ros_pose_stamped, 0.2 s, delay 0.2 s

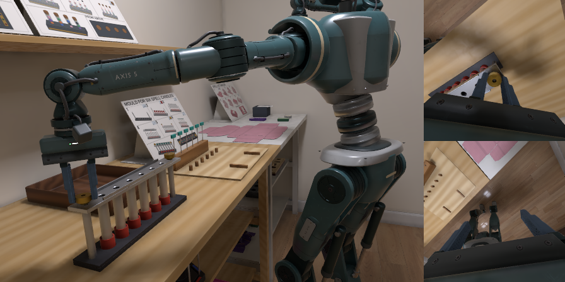R 361 -208 423, 0 0 -100, 0 -100 0, 110. L 87 804 152, -1 0 -100, 28 96 0, 29. Base. Camera -526 937 377, 78 -58 -23, -60 -80 -5
right_pose: {position: {x: 0.3608, y: -0.2076, z: 0.4234}, orientation: {x: -1.000, y: 0.000, z: -0.001, w: 0.000}}
right_gripper: {position: 0.1100}
left_pose: {position: {x: 0.0868, y: 0.8042, z: 0.1519}, orientation: {x: -0.142, y: -0.990, z: -0.001, w: 0.006}}
left_gripper: {position: 0.0292}
base: {forward: 0.0000, left: 0.0000, turn_left: 0.000}

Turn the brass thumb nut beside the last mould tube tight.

right_pose: {position: {x: 0.3610, y: -0.2080, z: 0.4230}, orientation: {x: -1.000, y: 0.000, z: 0.000, w: 0.000}}
left_pose: {position: {x: 0.0874, y: 0.8033, z: 0.1520}, orientation: {x: -0.551, y: -0.835, z: 0.005, w: 0.004}}
left_gripper: {position: 0.0253}
base: {forward: 0.0000, left: -0.0002, turn_left: 0.000}
